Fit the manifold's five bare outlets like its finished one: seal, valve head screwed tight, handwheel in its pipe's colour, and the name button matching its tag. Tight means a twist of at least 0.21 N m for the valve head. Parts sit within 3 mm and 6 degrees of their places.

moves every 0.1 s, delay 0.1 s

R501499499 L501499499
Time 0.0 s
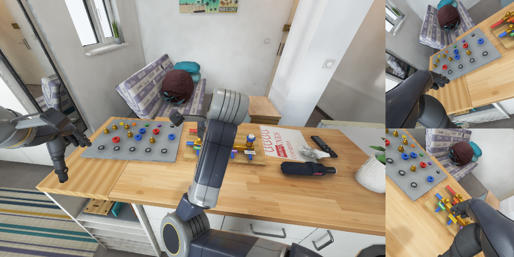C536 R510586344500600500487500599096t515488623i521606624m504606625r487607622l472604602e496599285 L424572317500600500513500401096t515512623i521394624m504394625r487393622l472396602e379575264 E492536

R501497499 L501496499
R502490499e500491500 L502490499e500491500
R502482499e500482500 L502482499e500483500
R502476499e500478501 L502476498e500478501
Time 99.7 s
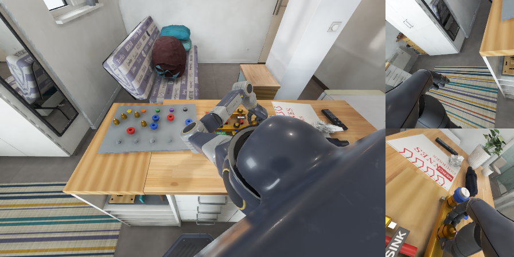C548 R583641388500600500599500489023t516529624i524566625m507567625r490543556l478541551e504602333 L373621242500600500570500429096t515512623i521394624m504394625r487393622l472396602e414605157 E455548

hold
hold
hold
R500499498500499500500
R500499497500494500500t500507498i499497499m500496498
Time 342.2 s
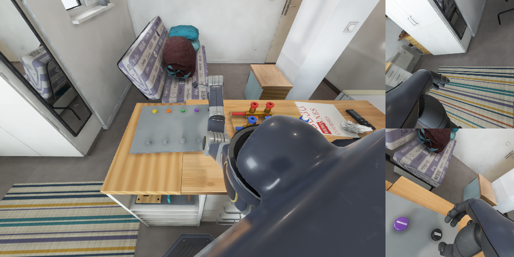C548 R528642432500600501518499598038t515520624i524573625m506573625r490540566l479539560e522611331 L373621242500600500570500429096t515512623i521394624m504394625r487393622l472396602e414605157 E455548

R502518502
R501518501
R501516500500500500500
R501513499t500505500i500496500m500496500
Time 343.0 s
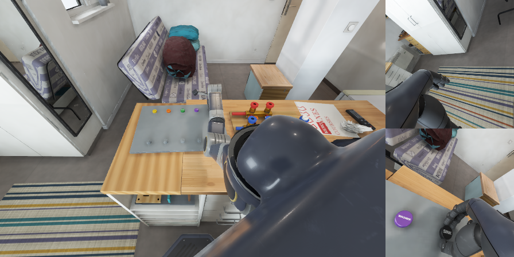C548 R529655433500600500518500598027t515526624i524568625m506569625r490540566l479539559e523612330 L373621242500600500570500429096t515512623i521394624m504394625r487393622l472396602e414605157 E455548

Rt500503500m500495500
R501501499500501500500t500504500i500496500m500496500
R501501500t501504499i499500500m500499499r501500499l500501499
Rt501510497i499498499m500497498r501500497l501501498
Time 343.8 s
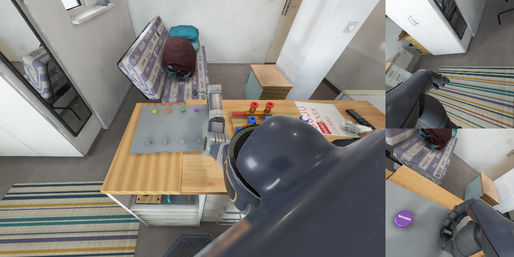C548 R529655434500600500518500598021t515529624i524565625m506566625r490540563l479540557e523612330 L373621242500600500570500429096t515512623i521394624m504394625r487393622l472396602e414605158 E455548

R501486499r500500497l500500498
R503474498i499494498r500500497l500500498
R509467497
R522466495t500512497r499501497l500501498
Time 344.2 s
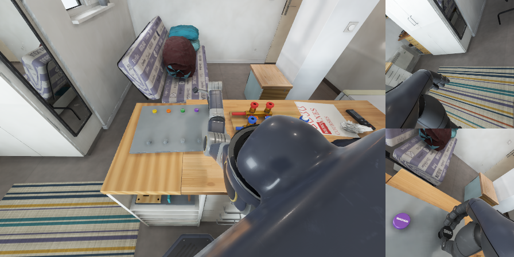C548 R530647433500600500518500598021t515529624i523564625m507565625r491540559l479540554e523611331 L373621242500600500570500429096t515512623i521394624m504394625r487393622l472396602e414605157 E455548

R536469493500501500500
R544473492
R547478491500501500500r500501499l500501498
R548481490499502500500
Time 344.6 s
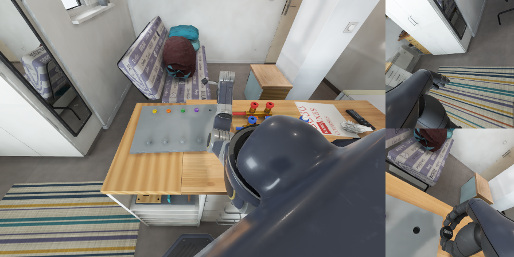C548 R546634430500600501519499598021t515529624i523564625m507565625r490541557l478541552e529609333 L373621242500600500570500429096t515512623i521394624m504394625r487393622l472396602e414605157 E455548

R549482490499502500500
R549482490500502500500r500502499
R548483489
R548482490500501500500
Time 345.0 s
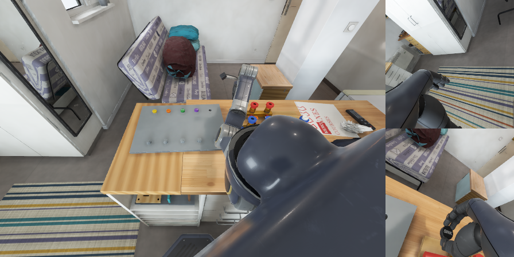C548 R567627426500600500522500598021t515529624i523564625m507565625r490543556l478541551e538605335 L373621242500600500570500429096t515512623i521394624m504394625r487393622l472396602e414605157 E455548

R549483490500502500500
R549482490
R548483490500502500500
R546484490
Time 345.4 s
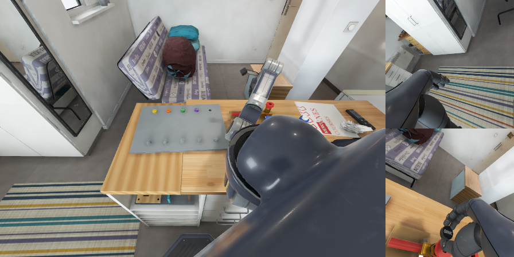C548 R589619422500600500524500597021t515529624i523564625m507565625r490543556l478542551e549598337 L373621242500600500570500429096t515512623i521394624m504394625r487393622l472396602e414605157 E455548

R544486490500501500500
R539491491
R532496493501501500500
R522502495
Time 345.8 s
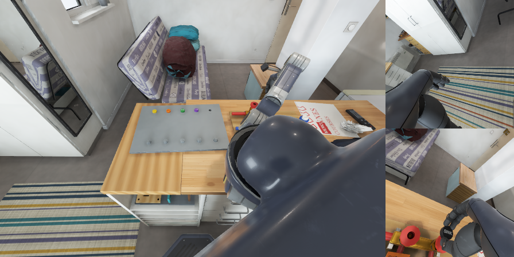C548 R607615419500600500526501597021t515529624i523564625m507565625r490543556l478542551e559591338 L373621242500600500570500429096t515512623i521394624m504394625r487393622l472396602e414605157 E455548

R512507496
R505505498
hold
hold
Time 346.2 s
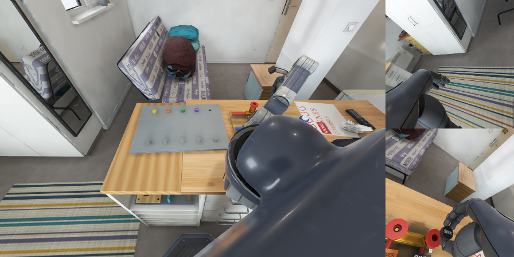C548 R612617418500600500526500597021t515529624i523564625m507565625r490543556l478542551e560591337 L373621242500600500570500429096t515512623i521394624m504394625r487393622l472396602e414605157 E455548

hold
R500499498
hold
R499499497
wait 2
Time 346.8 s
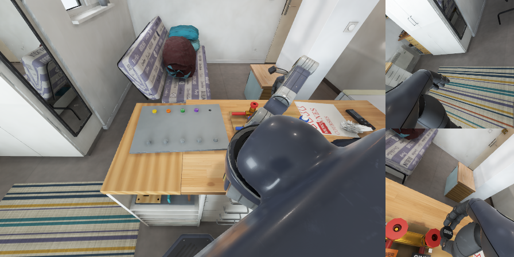C548 R612617417500600500526500597021t515529624i523564625m507565625r490543556l478542551e560591337 L373621242500600500570500429096t515512623i521394624m504394625r487393622l472396602e414605157 E455548

hold
R500506499500498500500
R500513499500496500500
R500516499500497500500
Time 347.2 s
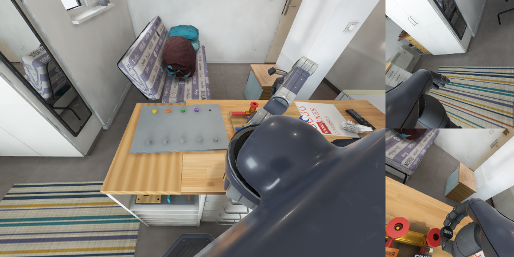C548 R612620417500600500523500597021t515529624i523564625m507565625r490543556l478542551e560592336 L373621242500600500570500429096t515512623i521394624m504394625r487393622l472396602e414605157 E455548

R500515499500498500500
R500512498
R500509498
R500507499
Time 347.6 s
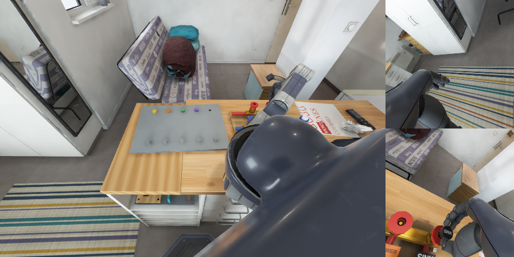C548 R612626417500600500522500598021t515529624i523564625m507565625r490543556l478542551e560594335 L373621242500600500570500429096t515512623i521394624m504394625r487393622l472396602e414605157 E455548

R500506499
R500505498
R500505498i500495499m499492497
R500503499
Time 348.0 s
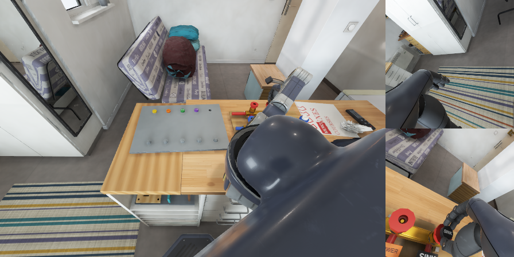C548 R612629417500600500522500598021t515529624i523564625m506565625r490543556l478542551e560595335 L373621242500600500570500429096t515512623i521394624m504394625r487393622l472396602e414605157 E455548

R500503499
hold
hold
R500500499t500506499i500498499m500497499
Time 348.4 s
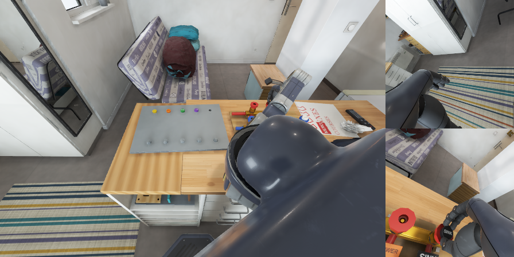C548 R612629418500600500522500598021t515529624i524564625m506565625r490543556l478542551e560595335 L373621242500600500570500429096t515512623i521394624m504394625r487393622l472396602e414605158 E455548

R500499499t500499500i500499500m500499500
R500498499t500499500i500502500m500502500
R500497498t500498500i500503500m500503500
R500492498t500497500i500505500m500504500
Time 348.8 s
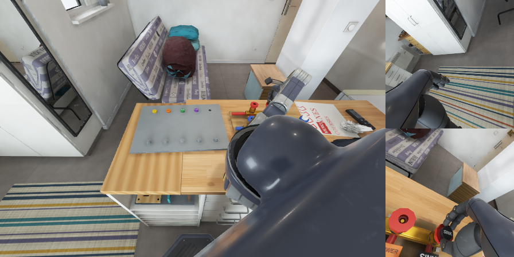C548 R612629417500600500522500598025t514526624i524566625m506567625r490543556l478542551e560595335 L373621242500600500570500429096t515512623i521394624m504394625r487393622l472396602e414605157 E455548

R497486499m500503500
R487480501i500504500m500503500r500498504l500499503
R475480502t500498500r500499503
R463487504r500498507l501498506
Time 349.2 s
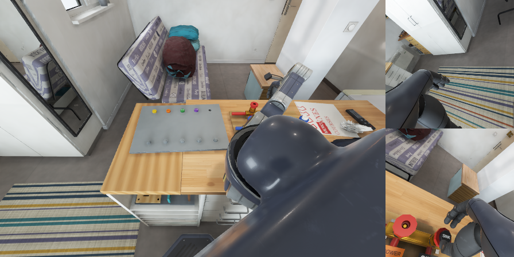C548 R606622418500600500522500598032t514524624i524570625m506571625r490542559l478541553e556595336 L373621242500600500570500429096t515512623i521394624m504394625r487393622l472396602e414605158 E455548

R453496505500499500500t501497500i500503500m500503500r500500504l500499503
R449503506r500500504
R449507506r500500502l500500502
R449509505r500500502
